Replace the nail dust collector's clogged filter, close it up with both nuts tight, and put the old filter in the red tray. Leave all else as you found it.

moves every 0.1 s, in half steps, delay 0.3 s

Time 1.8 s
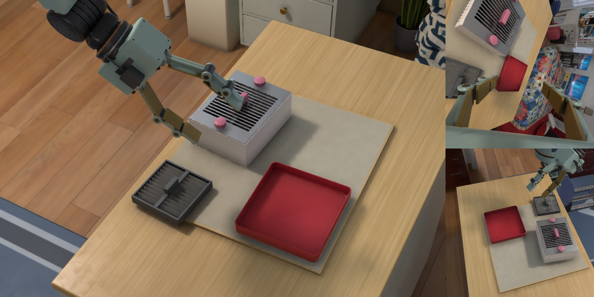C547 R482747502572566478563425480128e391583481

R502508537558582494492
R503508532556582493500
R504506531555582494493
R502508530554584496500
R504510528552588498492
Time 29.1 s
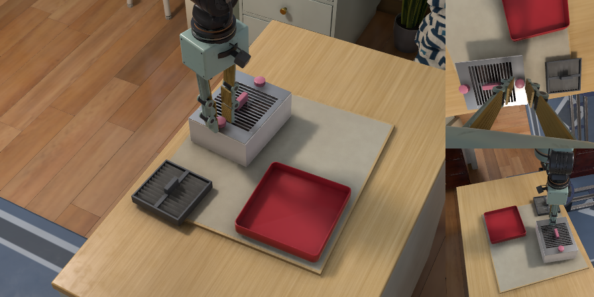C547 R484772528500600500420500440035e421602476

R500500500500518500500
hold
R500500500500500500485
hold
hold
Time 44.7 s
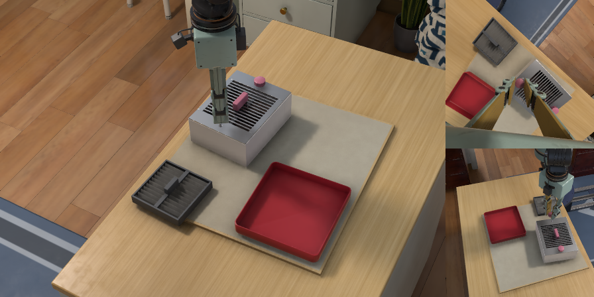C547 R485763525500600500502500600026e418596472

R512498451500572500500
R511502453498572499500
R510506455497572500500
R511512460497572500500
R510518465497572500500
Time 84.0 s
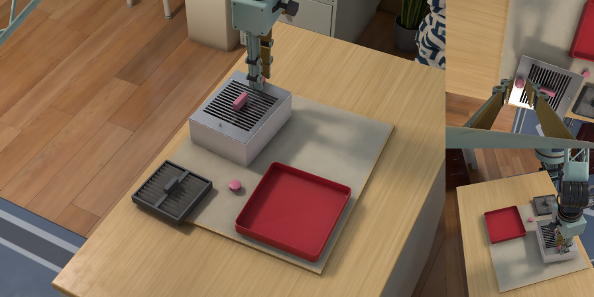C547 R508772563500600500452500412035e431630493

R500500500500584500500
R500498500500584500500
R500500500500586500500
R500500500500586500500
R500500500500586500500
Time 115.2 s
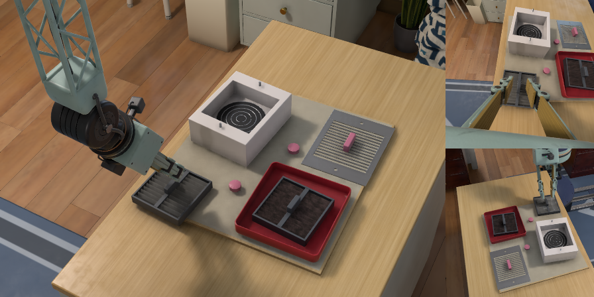C547 R455776494529586542583500444040e419586452

R500532500
R500524500
R500518500
R500510500
R500502500500500500497
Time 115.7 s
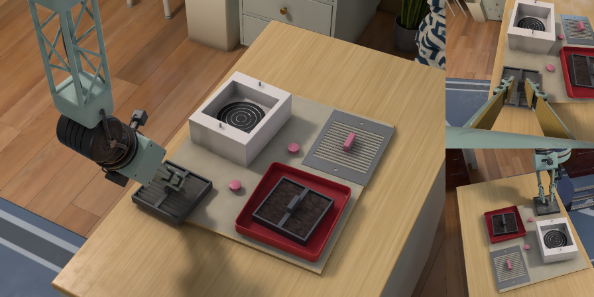C547 R455784494528586543583500444032e426594455

R500500500
R500500500500500500468
hold
hold
hold
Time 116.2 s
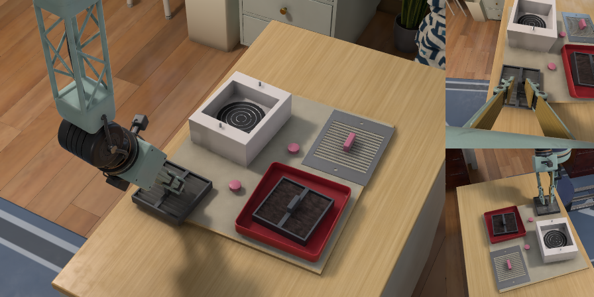C547 R455787494528586543583500444031e428596456

hold
hold
R500488500
R499474502
R497446500
R500422500
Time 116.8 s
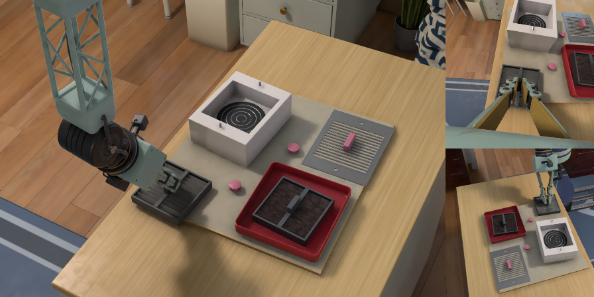C547 R455787494529586543583500444010e428596456

R502402501
R507398508500500500500
R520412526
R536434545
R554466567
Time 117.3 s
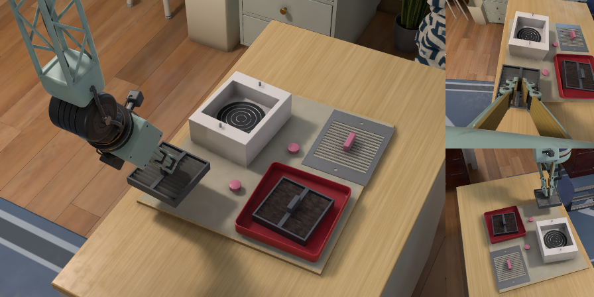C547 R455769495529586543583500444010e415582450

R565486583502500501500
R571496591502500501500
R573498592
R571496591
R573496592504502495500
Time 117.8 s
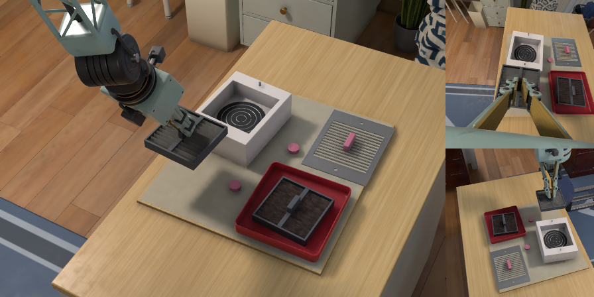C547 R467757510527587541583501444010e405574448

R572496594505502494500
R571498591506502492500
R563512579
R549524564504500498500
R532528540503500500500
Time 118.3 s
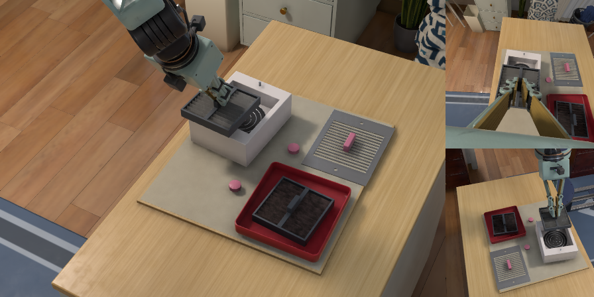C547 R486758533529586541583500444010e410583460

R515524517502500501500
R506510505
hold
hold
hold
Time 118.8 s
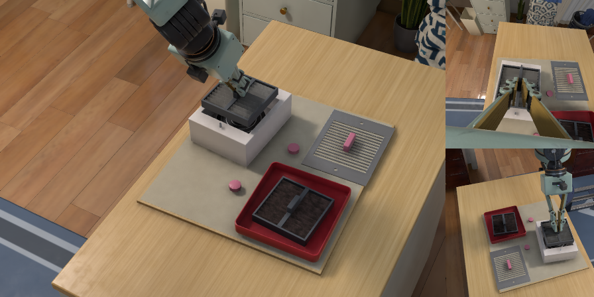C547 R495763544529586542582500443010e417593468

hold
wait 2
R498502499
R498504499
R500506500
R500510500
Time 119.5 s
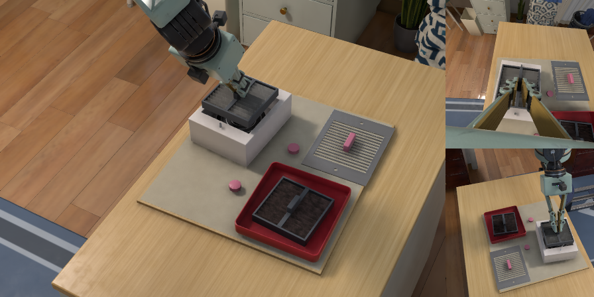C547 R495764544529586542582500443010e417594468

R499512502
R499512502500502497500
R500510500
R500510500
R500512500
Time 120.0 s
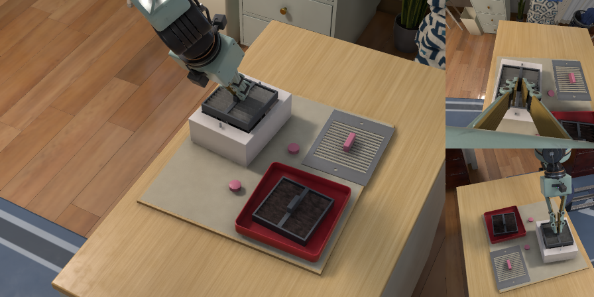C547 R495766544529586542582500443010e418595469

R500512500
R500512500
R500510500
R500512500
R500512500
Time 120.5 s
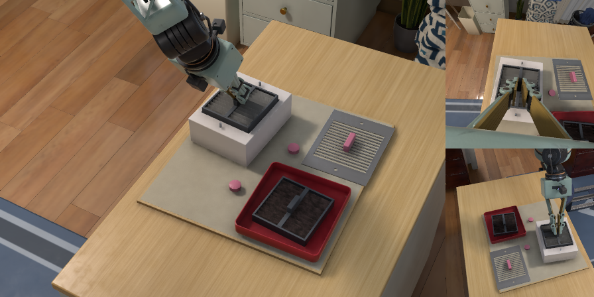C547 R495769544530586542582499443010e419597471

R500510500
R500510500
R500510500
R500512500
R500512500
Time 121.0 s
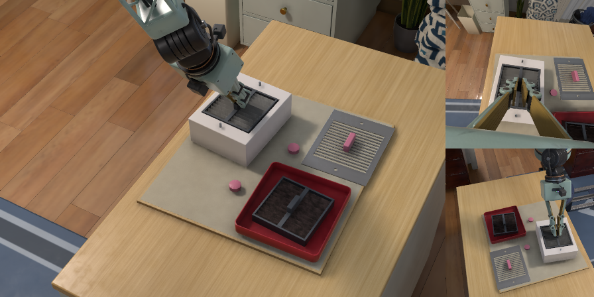C547 R495772544530586542582499443010e421599472

R500510500
R500512500
R500512500
R500512500
R500510500
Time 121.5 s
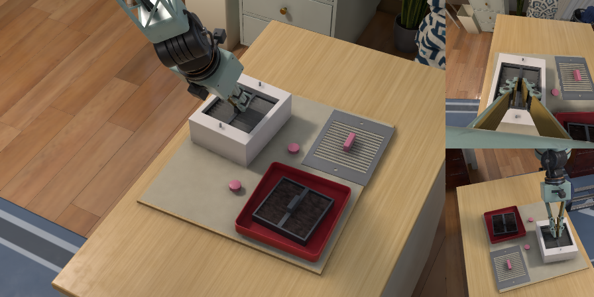C547 R495775544530586542582499443010e422601473

R500506500
hold
hold
R500500500500500500500
hold
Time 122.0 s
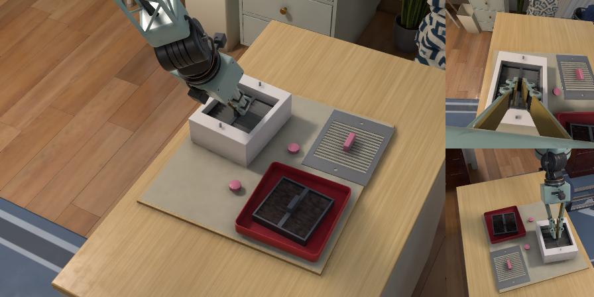C547 R494778544530586542582499443010e423602473

hold
hold
hold
hold
R500500500500500500519
hold
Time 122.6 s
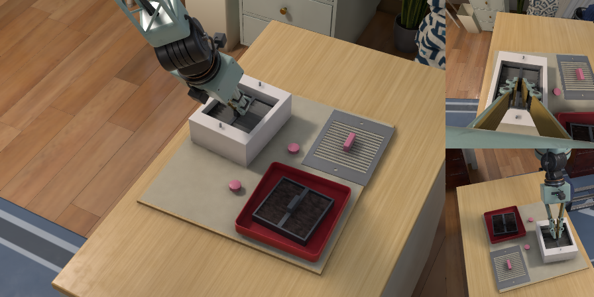C547 R494778544530586542582499443010e423602473

hold
hold
hold
hold
hold
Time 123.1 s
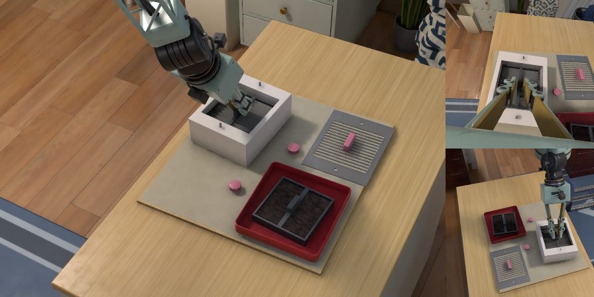C547 R494778544530586542582499443028e423602473

hold
R500494500
R500486500
R500474500
R500464500
R501458498
R507458498501498498500
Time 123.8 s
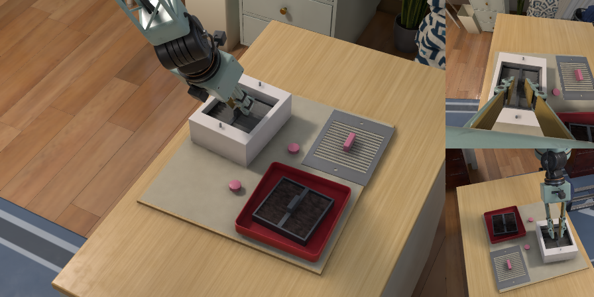C547 R494776544530586542582499443030e423601473

R529460492502498497500
R552464485505498496503
R581474477505496496500
R598486472505494496504
R609496471
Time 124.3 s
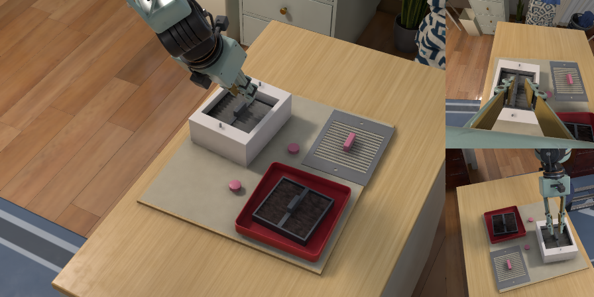C547 R498765543531585543583499444030e419595469

R612498470504496498500
R613496471504496498500
R612498470501496498503
R610500472501496498500
R608506472500496500500
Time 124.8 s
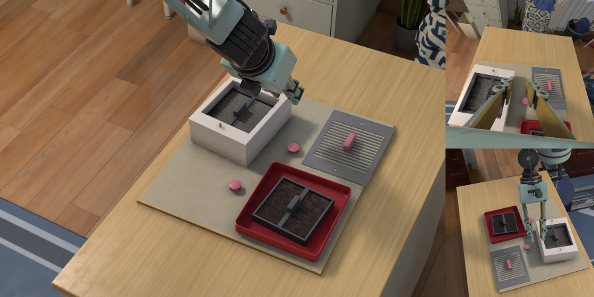C547 R524763536530583547585499447035e431601459

R600526476501496498500
R586546481504496495500
R558566487506496495500
R533570493
R513558500504500495500
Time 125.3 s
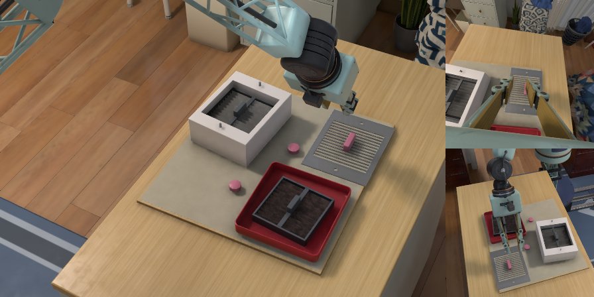C547 R551766528526584548587501451038e446615452

R503538502
R500516503
hold
hold
hold
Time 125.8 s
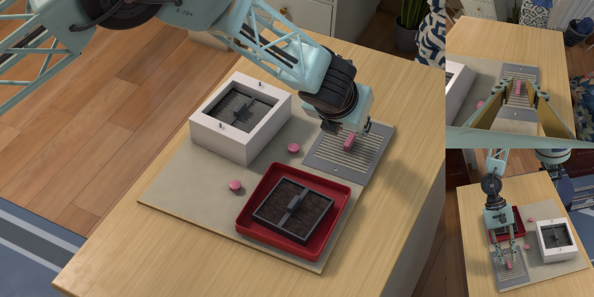C547 R557780526526582551588501453038e456629451

hold
hold
R500508500
R499516502500500500497
R499530502
R499538502
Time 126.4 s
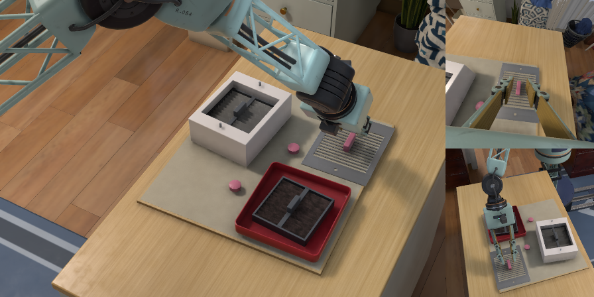C547 R557780527527582550588500453038e456629451

R500540500501500498497
R502532501501500498495
R500522500
R500518500
R500510500
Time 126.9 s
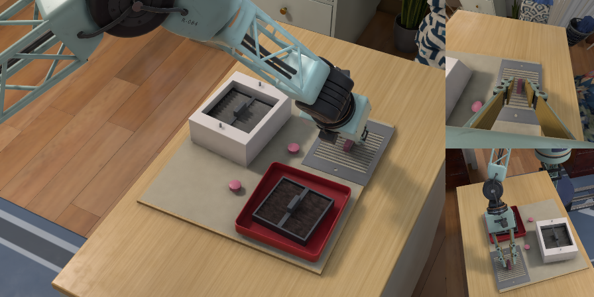C547 R557788527527582551588500453032e458634453

hold
R500500500
R500500500500500500470
R500500500
hold
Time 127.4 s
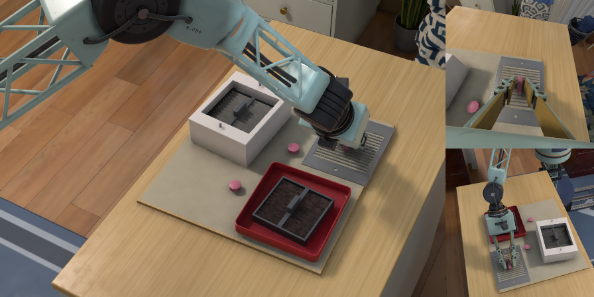C547 R557792527527582551588500453030e459637453

hold
hold
hold
hold
hold
R500490500
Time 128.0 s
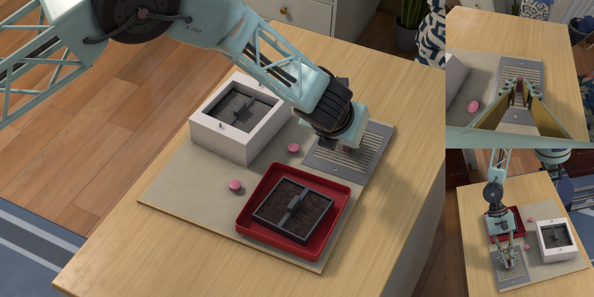C547 R557791527527582551588500453013e459636453

R500478500
R498454499500502500500
R498434499
R498414499499502502500
R497402500499502502500
R485408503499504502500
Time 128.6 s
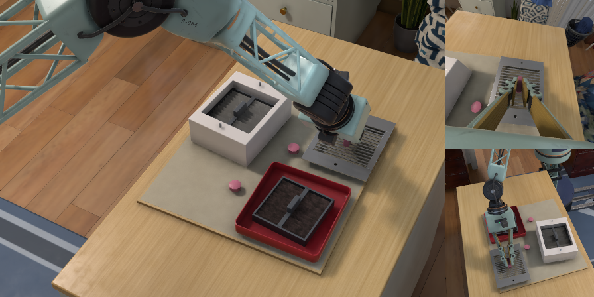C547 R557785527528581551588500452013e458633452

R467422510500504500500
R444448517501504498500
R422468523502504497500
R406486526501504496500
R400496528
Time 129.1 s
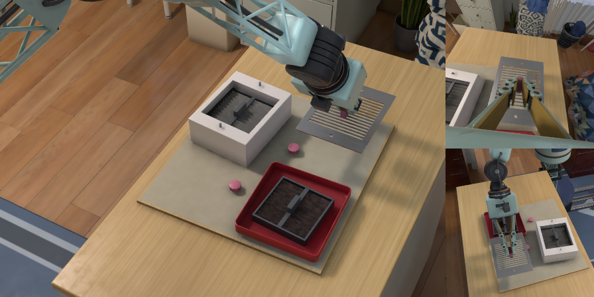C547 R553763528530581550586500449013e449617451

R397502529499502502500
R397502529500502503500
R395502528500502503500
R397502529499500504500
R397504529498500506500
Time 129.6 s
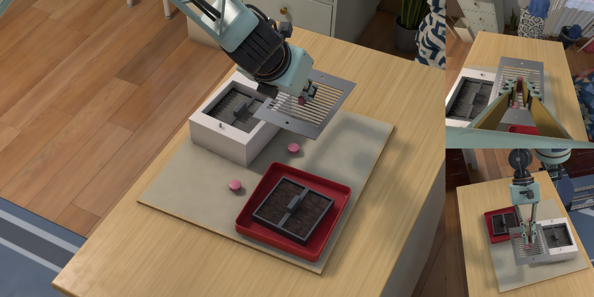C547 R528761535535580549584497445013e434603456

R398506527498500506500
R410514524499500504500
R430520519499500504500
R457526513
R479524507
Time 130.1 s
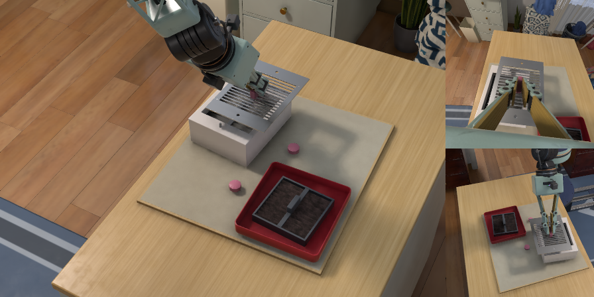C547 R502761542534581548583498444013e421594464

R494516501500500503500
R498504499
hold
hold
hold
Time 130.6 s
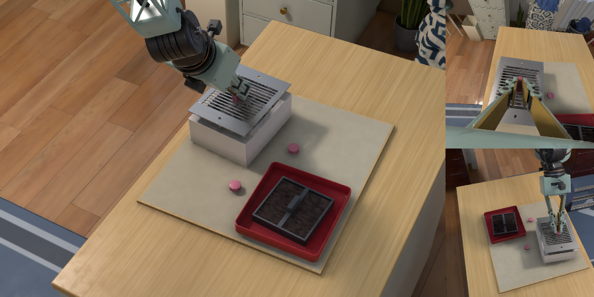C547 R495766544533582547582500443013e419595468

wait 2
R500502500
R500504500
R500508500
R501510498
R501510498503500500500
R500510500
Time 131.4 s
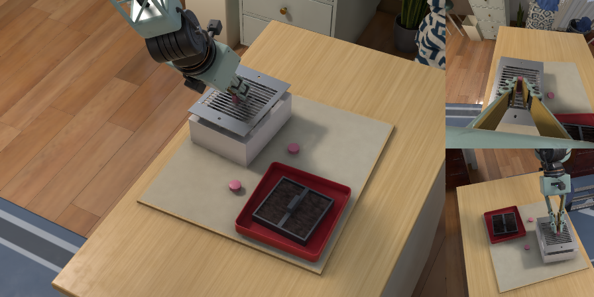C547 R494766544533582547582500443013e419595468

R500510500
R500512500
R500512500
R500510500
R500508500
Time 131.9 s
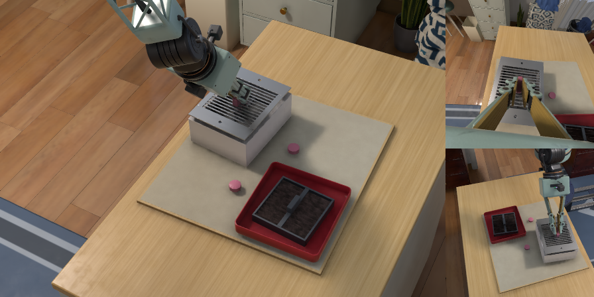C547 R495769544533581548582500443013e421597469

R500508500
R498506499
hold
R500498500
hold
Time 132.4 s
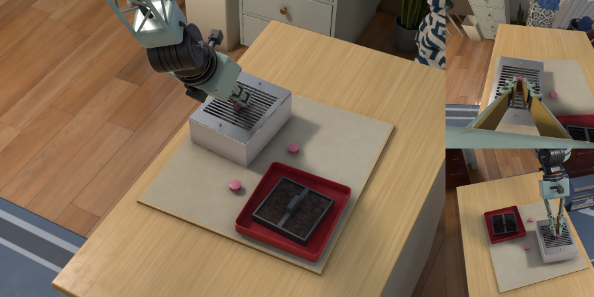C547 R495772544533581548582500443013e422599470

hold
hold
hold
hold
R500500500500500500517
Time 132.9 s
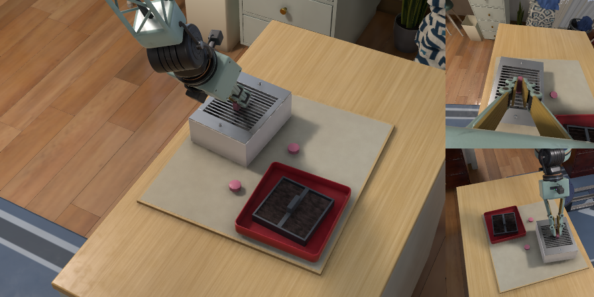C547 R495772544533581548582500443013e422599470

hold
hold
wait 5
R500492500
R500482500
R500468500498500499500
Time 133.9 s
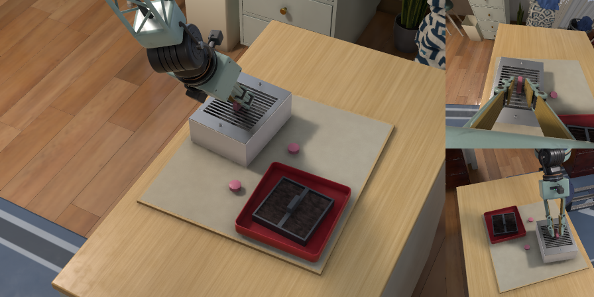C547 R495772544533581548582500443030e422599470

R501460498495500496500
R512464491491498493500
R527472485487498490503
R543482477481498488500
R550486471476498489506
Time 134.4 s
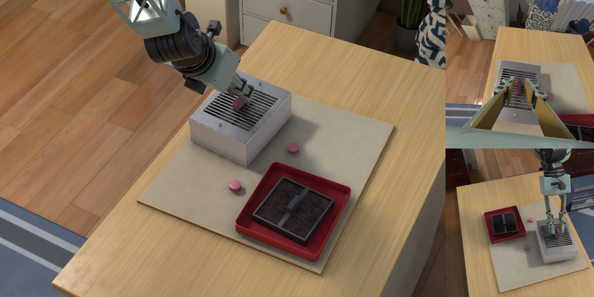C547 R495765544534581547583498444030e419595468

R553492470475496490500
R555496472473496492500
R556496470471496495500
R558496471467494500500
R559500470465492506504
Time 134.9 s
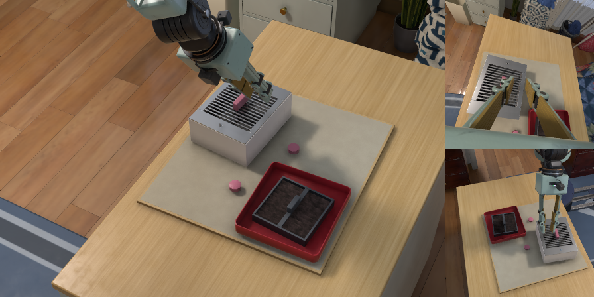C547 R506762537540585533584481449036e417593468

R556514470463488512500
R550528471462484519500
R541544476468482525500
R533556483473480532500
R523566487483480532500
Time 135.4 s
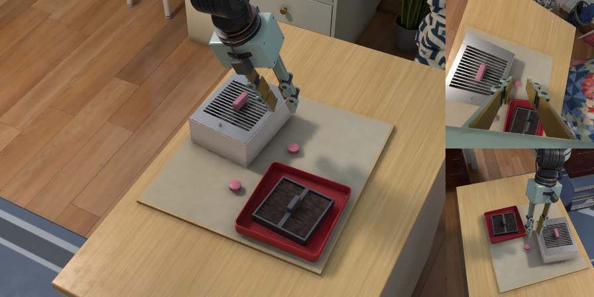C547 R519763529533594510589473464040e422599470

R513574493494480531500
R504564495502486524500
R502544501506492515500
R497520500505496506500
R500506500
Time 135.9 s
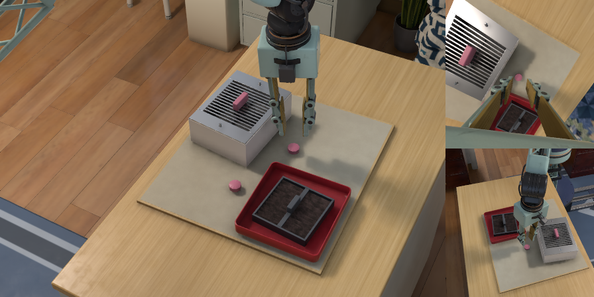C547 R525779525505600497599495484040e440623475

hold
hold
hold
hold
hold
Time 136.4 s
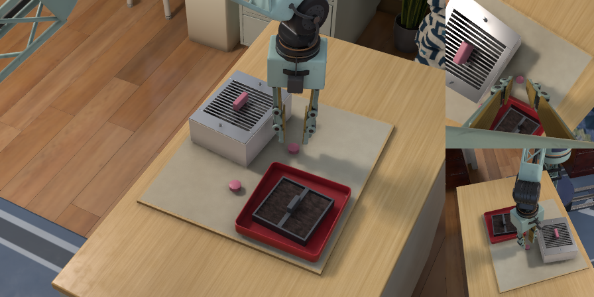C547 R526783525500600500599500487040e445630474

R500502500500494500500
R500506500500486500500
R500512500500472500500
R500516500500460500500
R500520500500452500500
R500522500500452500500
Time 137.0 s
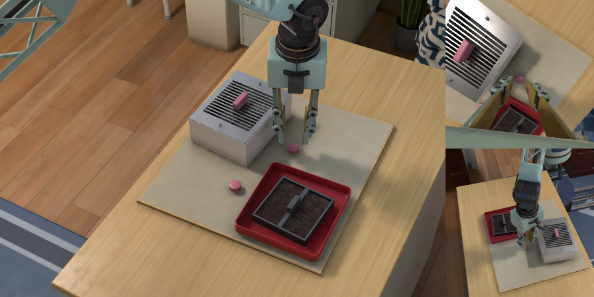C547 R526783526500600500600500492040e445630474

R500524500500462500500
R500524500500476500500
R500524500
R500522500501498498480
R500514500
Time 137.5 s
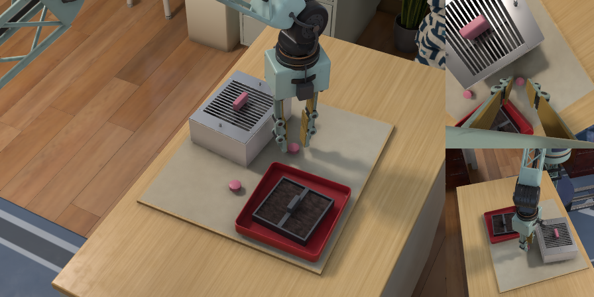C547 R526789525500600500596500529040e446633475

R498504499500500500500
hold
hold
hold
hold
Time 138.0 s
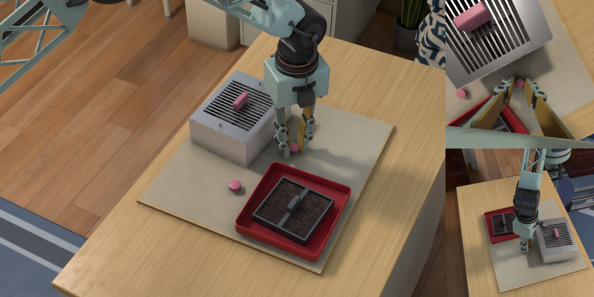C547 R525793525500600500594500534026e447636476

hold
R500488503500498500500
R500474503500496500500
R500446500500482500500
R500426500500466500500
R499402504500452500500
R493396512499444502500
R481404531499436502500
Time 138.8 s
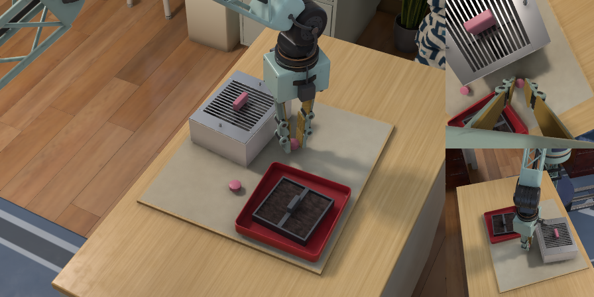C547 R525788526500600500592500539026e446632475

R470422552499434502500
R457450575499434502500
R449474589499438502500
R444494598499440502500
R443502600499444502500
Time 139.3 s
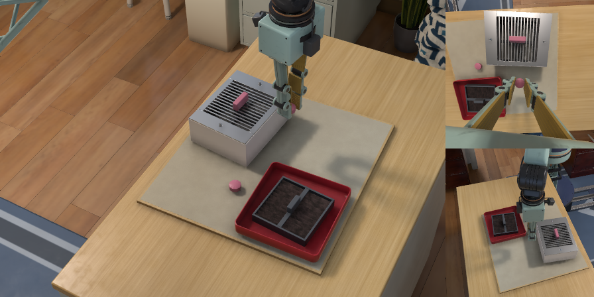C547 R522763532501600501560499580026e437619474

R450510590502448501500
R456516573503454500500
R473520548503466500500
R486518525504480501500
R497512508503490502500
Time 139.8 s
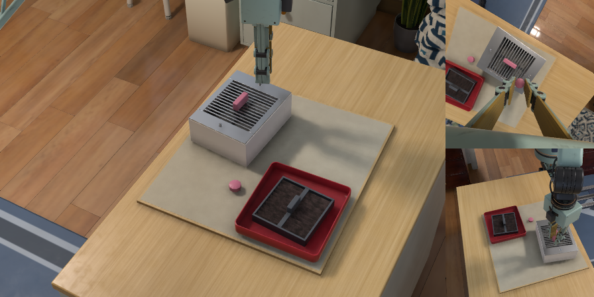C547 R508760556500600498511502599026e429622488

hold
R500500500
hold
hold
hold
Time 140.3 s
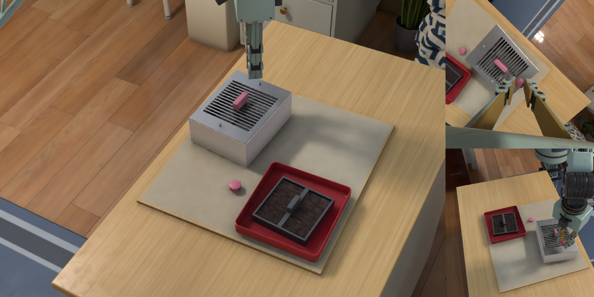C547 R504764562500600500493500600026e427625492

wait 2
R501502498
R503504500
R506506499
R507508501
R507510501
R507510501
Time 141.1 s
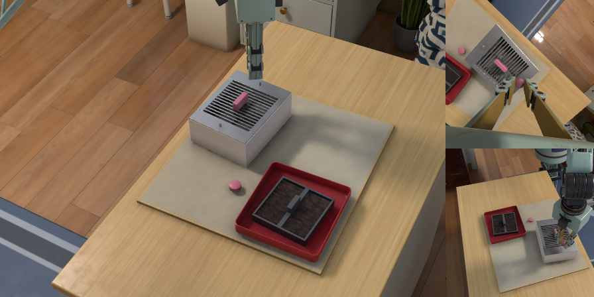C547 R505765562500600500493500600026e428625492

R507508501501500498500
R507508501
R507510501
R507510501
R504510501
